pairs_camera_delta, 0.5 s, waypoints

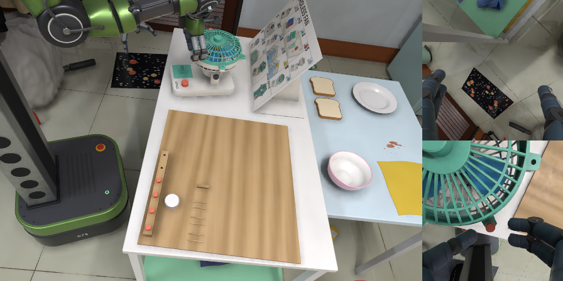R -57 -278 980, -5 67 74, 37 70 -61, 38, tips 0 -28 129, 12 27 131, -12 27 131. L -320 -446 1354, 21 41 89, -80 59 -8, 126, tips 0 75 145, 12 -74 147, -12 -74 147. Base. Camera 1578, 11 -61 -79

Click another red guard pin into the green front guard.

R: position x=-14 y=-24 z=+6 rotation rx=+3.8 ry=-2.3 rz=+2.3 grip=+1 thumb thumb_x=+0 thumb_y=+0 thumb_z=+0 index index_x=+0 index_y=+0 index_z=+0 middle middle_x=+0 middle_y=+0 middle_z=+0 | L: position x=+0 y=+0 z=+0 index index_x=+0 index_y=+0 index_z=+0 middle middle_x=+0 middle_y=+0 middle_z=+0 | base forward=+0 left=+0 turn_left=+0.0
